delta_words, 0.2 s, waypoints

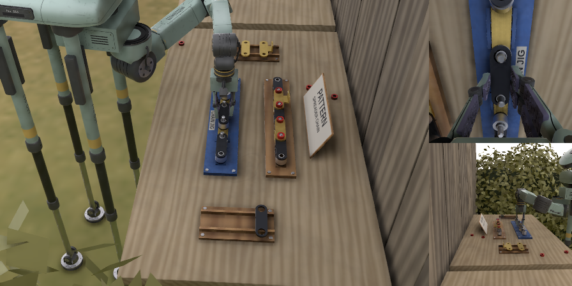R 25 1069 1303, 0 100 0, -100 0 6, 31. Base. Camera 1125, 0 68 73, 100 1 0

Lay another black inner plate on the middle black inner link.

R tipaway 0 close 12 B500500500
